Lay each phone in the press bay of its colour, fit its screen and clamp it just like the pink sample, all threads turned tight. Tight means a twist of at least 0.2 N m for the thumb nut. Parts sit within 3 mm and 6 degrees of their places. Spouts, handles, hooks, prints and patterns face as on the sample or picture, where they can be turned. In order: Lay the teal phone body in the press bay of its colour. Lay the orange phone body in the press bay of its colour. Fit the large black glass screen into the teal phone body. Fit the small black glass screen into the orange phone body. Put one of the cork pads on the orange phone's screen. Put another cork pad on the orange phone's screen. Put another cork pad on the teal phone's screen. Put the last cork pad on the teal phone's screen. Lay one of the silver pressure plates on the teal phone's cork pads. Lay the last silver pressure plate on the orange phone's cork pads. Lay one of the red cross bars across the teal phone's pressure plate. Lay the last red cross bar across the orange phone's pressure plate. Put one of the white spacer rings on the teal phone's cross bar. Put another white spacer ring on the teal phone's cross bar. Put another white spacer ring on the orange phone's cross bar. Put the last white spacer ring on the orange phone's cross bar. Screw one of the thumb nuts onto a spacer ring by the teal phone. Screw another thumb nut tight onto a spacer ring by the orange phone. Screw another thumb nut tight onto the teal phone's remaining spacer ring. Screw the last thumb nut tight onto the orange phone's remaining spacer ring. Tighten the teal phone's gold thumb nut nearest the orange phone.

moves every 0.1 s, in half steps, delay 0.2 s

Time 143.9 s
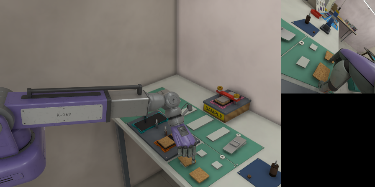C530 R535682437501600500541500409040t515507622i515588622m507536587r491531578l482532570e496626453

R499518498
Rt500502500i500494500
hold
Rt500501500i500496500
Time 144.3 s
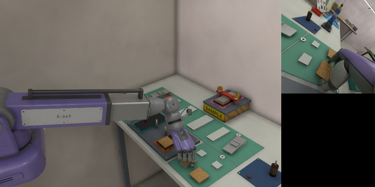C530 R535687437501600500541500409034t515511622i515583623m507536587r491531578l482532570e496631454

Ri500494500
Rt500503500
Rt500502500i500498500
Rt500507499i500495500m500499497r500499497l501500498
